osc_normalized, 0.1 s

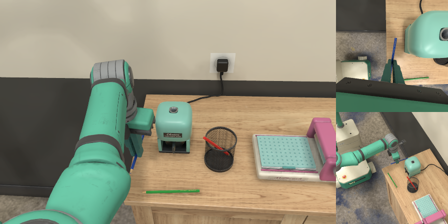R 472 330 854, 4 11 -99, 99 -15 2, 6. Camera 636 -167 1495, -10 71 -70, 99 9 -5

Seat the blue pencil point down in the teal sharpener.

[0.009, 0.004, 0.073, 0.114, -0.030, -0.015, 1.00]
